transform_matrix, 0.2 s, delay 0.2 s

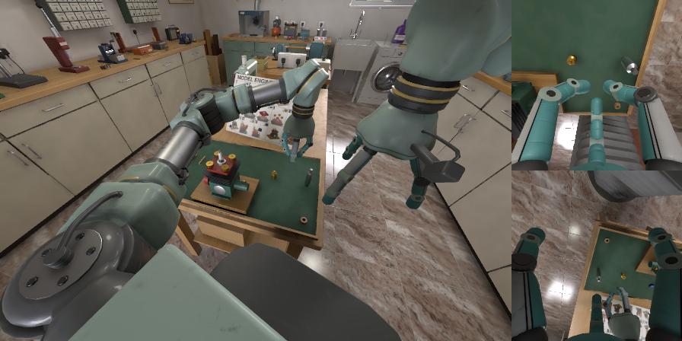R 383 -4 292, 0 0 -100, 0 100 0, 142, tips 0 -82 147, 71 41 147, -71 41 147. L 551 187 156, 0 0 -100, 73 -68 0, 22, tips 0 19 147, 16 -9 146, -16 -9 147. Base. Head 33 44. Camera 95 46 533, 60 39 -70, 55 -84 0
right matrix: -1.000 0.001 -0.003 0.383 0.001 1.000 -0.001 -0.004 0.003 -0.001 -1.000 0.292; gripper: 0.142; thumb: 0.000 -0.082 0.147; index: 0.071 0.041 0.147; middle: -0.071 0.041 0.147
left matrix: 0.679 0.734 -0.004 0.551 0.734 -0.679 0.000 0.187 -0.003 -0.003 -1.000 0.156; gripper: 0.022; thumb: 0.000 0.019 0.147; index: 0.016 -0.009 0.146; middle: -0.016 -0.009 0.147
base: 0.000 0.000 0.000
head: 0.578 0.773

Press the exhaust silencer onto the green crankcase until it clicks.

right matrix: -1.000 0.002 -0.004 0.383 0.002 1.000 -0.001 -0.005 0.004 -0.001 -1.000 0.292
left matrix: 0.510 0.860 -0.001 0.579 0.860 -0.510 -0.003 0.123 -0.003 0.000 -1.000 0.135; index: 0.017 -0.009 0.146; middle: -0.017 -0.009 0.147
